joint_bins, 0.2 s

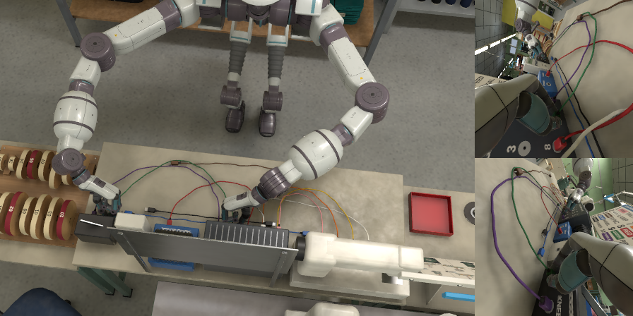R joints 127 53 -96 57 141 -56 -111, 966 -442 52, 56 7 -82, 2 99 10, 1, tips 22 43 153, 25 72 154, 9 56 78. L joints 132 33 -102 81 104 -28 -55, 953 9 58, 58 -6 -81, -5 99 -10, 1, tips 23 -42 153, 24 -72 154, 9 -56 79. Torso joints 276. Base. Camera 1467 73 1757, -42 -4 -91, -13 99 1

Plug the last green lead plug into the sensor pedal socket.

128 128 128 128 128 128 128 0 128 128 128 128 128 128 128 128 128 127 128 129 127 129 127 126 1 128 128 128 128 128 128 128 128 128 128 128 128 128
